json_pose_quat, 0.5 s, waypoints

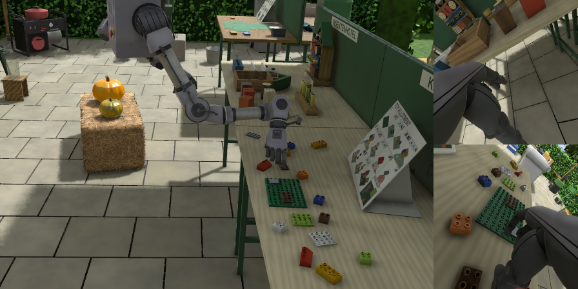R 455 -511 37, -1 -2 -100, -39 -92 2, 33, tips 15 13 111, 24 80 112, 5 43 74, -11 40 66, -27 38 59. L 344 484 26, 0 0 -100, -100 0 0, 96, tips 15 12 123, 26 -105 124, 5 -106 125, -16 -106 122, -40 -102 103. Base. Camera -286 -1948 819, 30 87 -40, 95 -31 4
{"right": {"position": [0.455, -0.511, 0.037], "rotation": [0.008, 0.980, -0.198, -0.002], "gripper": 0.033, "thumb": [0.015, 0.013, 0.111], "index": [0.024, 0.080, 0.112], "middle": [0.005, 0.043, 0.074], "ring": [-0.011, 0.040, 0.066], "little": [-0.027, 0.038, 0.059]}, "left": {"position": [0.344, 0.484, 0.026], "rotation": [0.001, -0.707, 0.707, 0.000], "gripper": 0.096, "thumb": [0.015, 0.012, 0.123], "index": [0.026, -0.105, 0.124], "middle": [0.005, -0.106, 0.125], "ring": [-0.016, -0.106, 0.122], "little": [-0.040, -0.102, 0.103]}, "base": [0.000, 0.000, 0.000]}

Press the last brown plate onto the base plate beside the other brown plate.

{"right": {"position": [0.497, -0.455, 0.036], "rotation": [0.004, 0.985, -0.171, -0.001], "gripper": 0.034, "index": [0.024, 0.079, 0.112], "ring": [-0.011, 0.040, 0.065]}, "left": {"position": [0.344, 0.484, 0.025], "rotation": [0.000, -0.707, 0.707, 0.000]}}
